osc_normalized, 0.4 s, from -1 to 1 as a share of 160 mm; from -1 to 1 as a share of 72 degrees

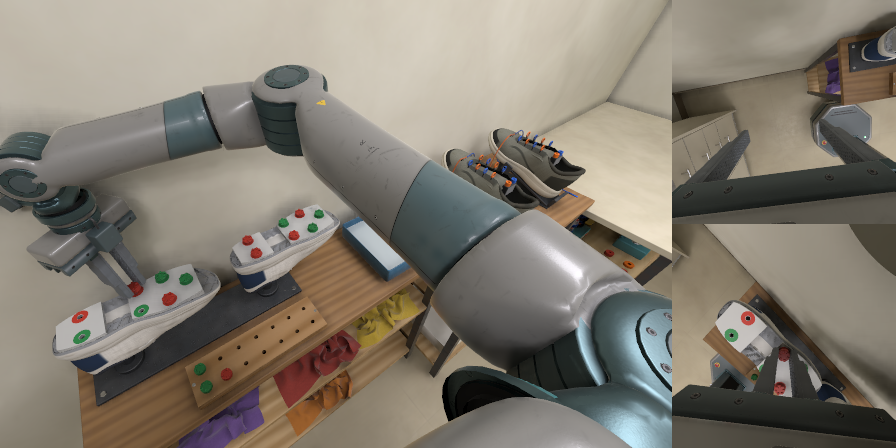R 607 97 185, 0 -1 -100, 64 -77 1, 20. L 427 534 295, 0 0 -100, 0 -100 0, 128. Base. Head -33 44. Camera 124 -42 655, 60 -40 -69, -55 -83 0

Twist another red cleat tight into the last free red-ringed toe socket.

[-0.001, -0.001, -0.029, 0.005, -0.003, -0.153, 1.00, 0.000, 0.000, 0.000, 0.000, 0.000, 0.000, -1.00, 0.000, 0.000, 0.000, 0.000, 0.000]
